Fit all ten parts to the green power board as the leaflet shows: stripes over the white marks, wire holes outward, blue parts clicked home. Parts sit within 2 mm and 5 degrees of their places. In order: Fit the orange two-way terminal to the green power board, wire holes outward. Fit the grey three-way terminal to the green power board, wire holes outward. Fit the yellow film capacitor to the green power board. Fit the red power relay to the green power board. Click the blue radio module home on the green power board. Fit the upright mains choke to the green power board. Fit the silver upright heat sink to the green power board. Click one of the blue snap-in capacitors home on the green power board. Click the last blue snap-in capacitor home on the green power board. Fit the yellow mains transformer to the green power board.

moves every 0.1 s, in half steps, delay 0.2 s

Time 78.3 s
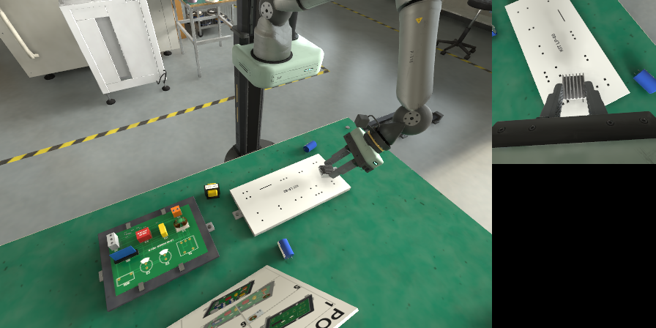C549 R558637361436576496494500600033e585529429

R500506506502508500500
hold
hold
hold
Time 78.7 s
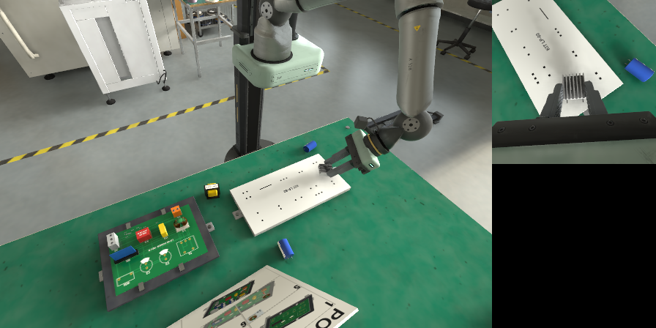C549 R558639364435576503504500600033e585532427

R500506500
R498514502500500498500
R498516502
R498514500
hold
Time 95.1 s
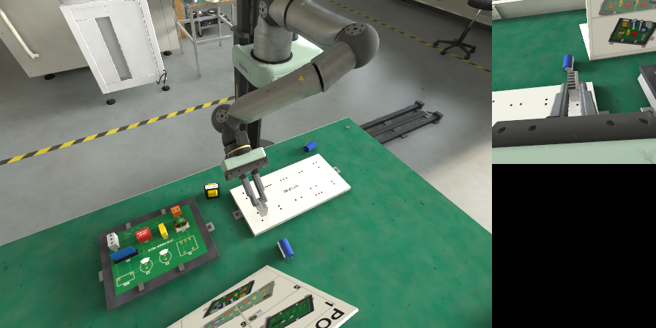C549 R507631329538551423410501456015e563566401

R461490480524522509500
R461496478524524509500
R461500478524526507500
R461502478524526507500
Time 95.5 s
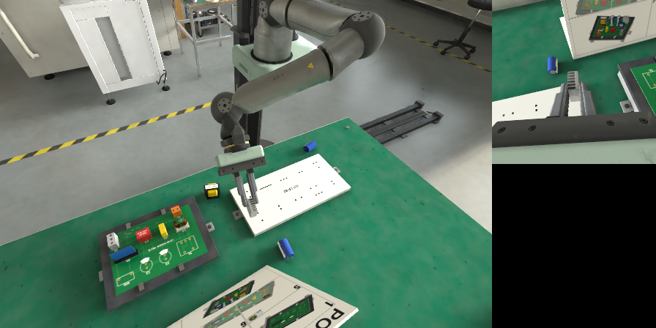C549 R499627324521567429404501472015e565560402

R459502478524526505500e486502493
R459500478522524503500e482504491
R459500478520524503500e478506489
R461500478518526501500
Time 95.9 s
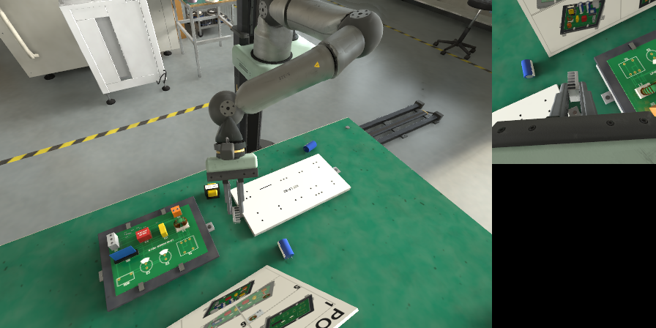C549 R491627319508579439401501489015e563560401

R461500478516526501500
R461500478512524500500
R463502477510524500500
R461500478508524500500
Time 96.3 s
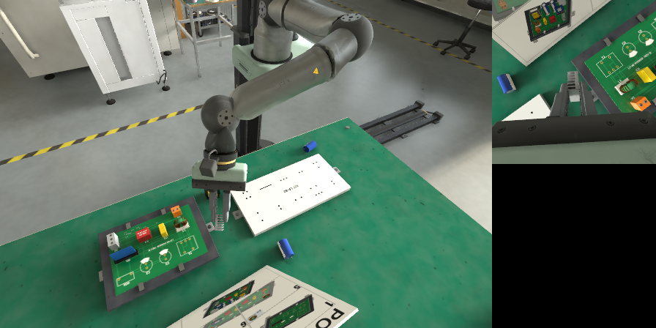C549 R483627314496586449400500508015e557561398

R461498478506524498500
R461500478502524498500
R461500476500526500500
R461500476498526502500
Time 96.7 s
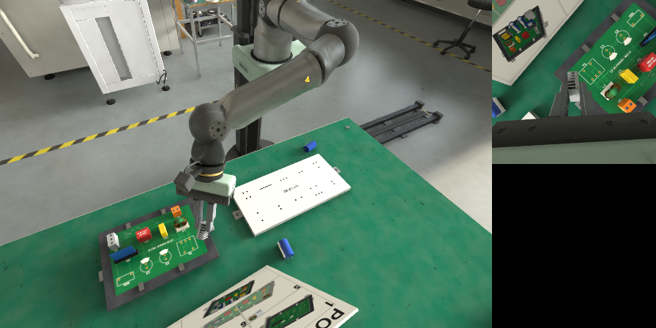C549 R474627309489589456404501527015e549563395

R461500478494524502500
R461500478492524504500e478522493
R461498476490524506500e482526495
R461498476488524506500e482526495
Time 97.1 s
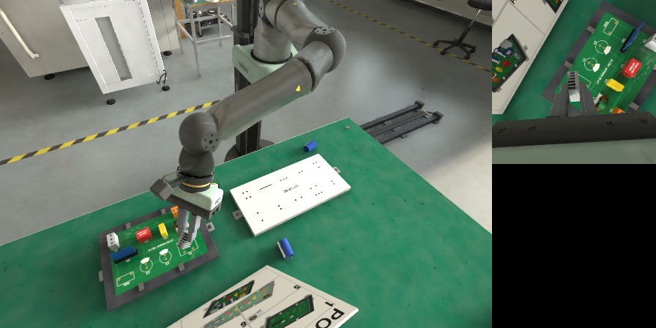C549 R465627304479588457410501545015e542566393

R461500476486524509500
R461500476486524511500
R461498476484524513500
R459498478483526515500
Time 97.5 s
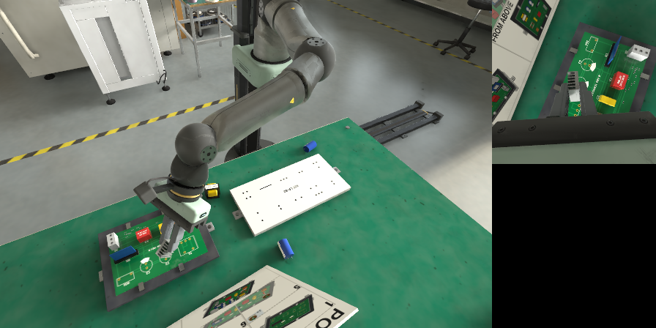C549 R456627299466582455420500560015e538572392

R459498478483526517500
R459498476483524519500
R461498476483524521500
R461500476483524521500
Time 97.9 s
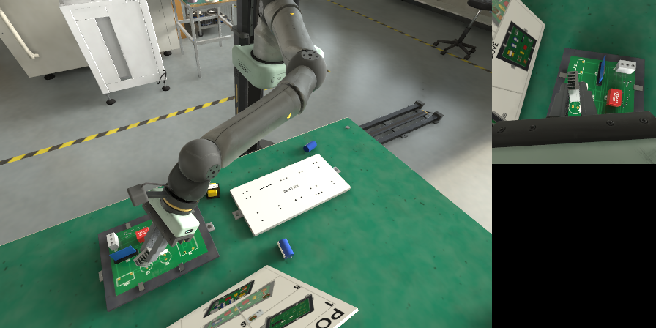C549 R446626293446570454435500576015e533581392

R461506478483524521500
R465516479485522521500
R475518485491514516500
R484514493494508510500
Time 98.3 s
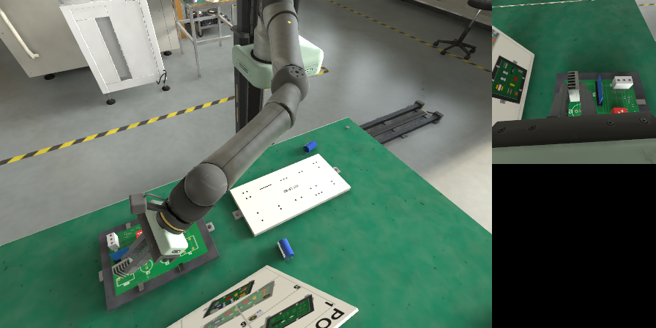C549 R439627289430557457448501586015e526589393

R492504496496504504500
R498502498
hold
hold
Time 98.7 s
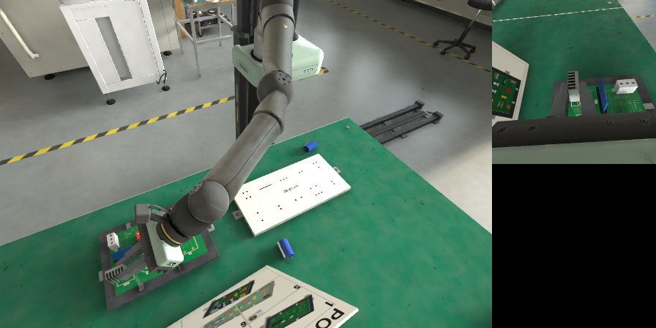C549 R436630287424550459453500588015e517594394

hold
R502504500500502502500
R504508502
R504512502
R502508500
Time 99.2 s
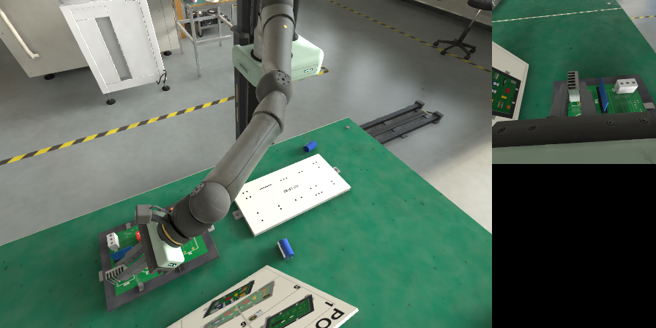C549 R436631287423550460454500589015e517594394

R500506500
R500506500
R500506500
R500508500
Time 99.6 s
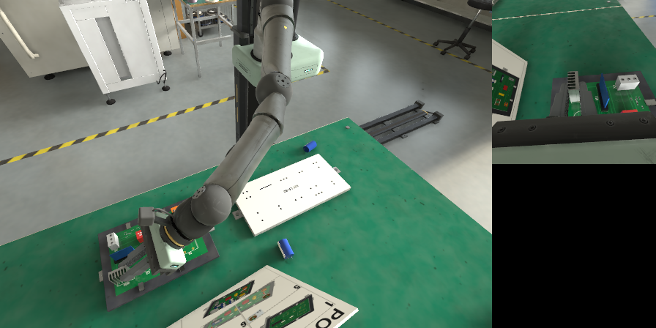C549 R436632287423550460454500589015e516595394

R500508500
R500506500
hold
hold
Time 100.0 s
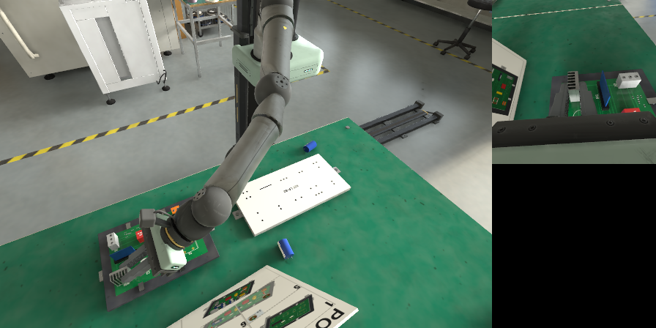C549 R436634287423549460454500589015e516595394

R500502500500500500510
R500502500500500500508
R500502500
hold
R500498500
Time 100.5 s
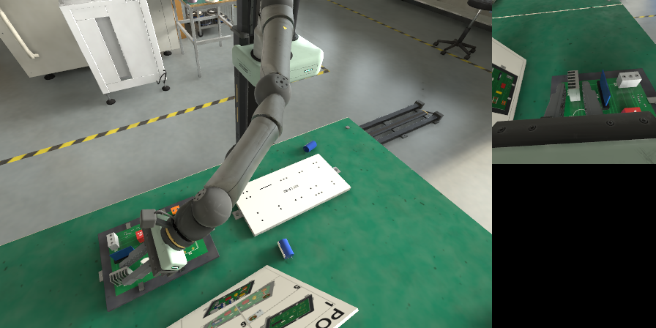C549 R436634287423549460454500589023e516595394

R500492500
R500484500
R500476500
R504470500
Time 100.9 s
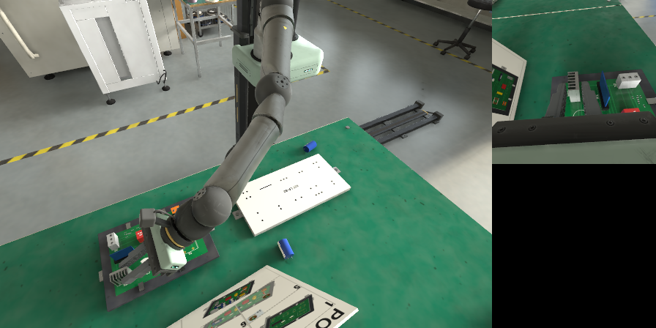C549 R436633287423549460454500589023e516595394

R512472502500494500500
R526480503500488498500
R546488508502478496500
R561496512502470496500
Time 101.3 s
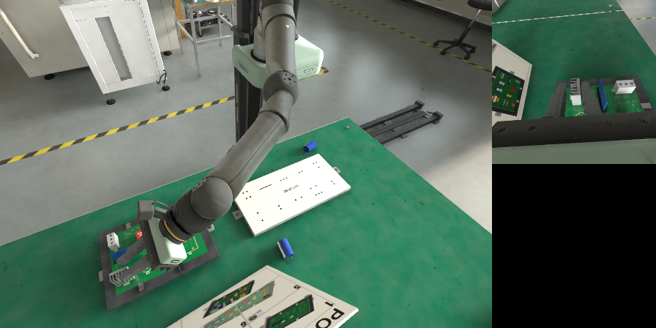C549 R438627288424550457451500587023e521593394

R571500515504466496500e598470510
R573502515504464496503e587460513
R573502515504464496500e573464515
R575502517506464496500e561478516
